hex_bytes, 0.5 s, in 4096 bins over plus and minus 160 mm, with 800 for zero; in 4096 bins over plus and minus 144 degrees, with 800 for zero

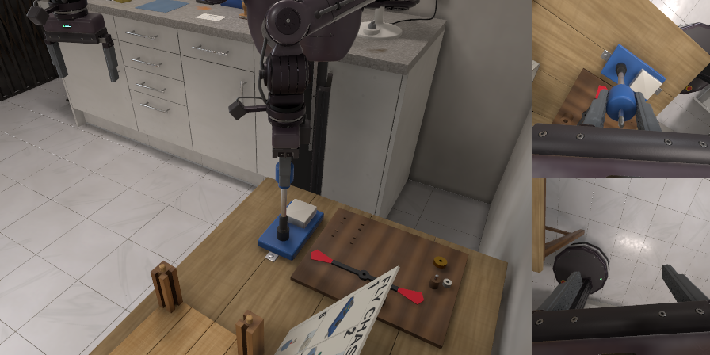R -386 355 854, 0 100 0, -98 0 18, 110. L 33 485 662, 0 100 0, 3 0 100, 35. Base. Camera 1480, 0 60 80, 100 1 0

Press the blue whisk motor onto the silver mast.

7FA8007FD8008008000007FF8038ED800800800C56800800800
